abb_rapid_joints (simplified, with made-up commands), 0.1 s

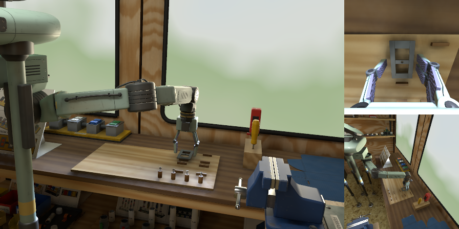R joints 66 100 -101 76 -78 83 -10, 760 -291 40, -1 0 -100, 32 -95 0, 72. Torso joints 615. Base. Camera -422 -911 529, 84 49 -24, 52 -86 4
MoveAbsJ [65.9,99.6,-100.6,76.3,-78.0,82.6,-10.1], v10, fine, tool0;
g_MoveTo 72.2;
Set_torso [615.0];
Set_base [0.0,0.0,0.0];

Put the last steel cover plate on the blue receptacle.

MoveAbsJ [65.9,99.3,-100.8,76.3,-78.3,82.1,-10.1], v50, fine, tool0;
Set_base [-0.1,0.0,0.0];
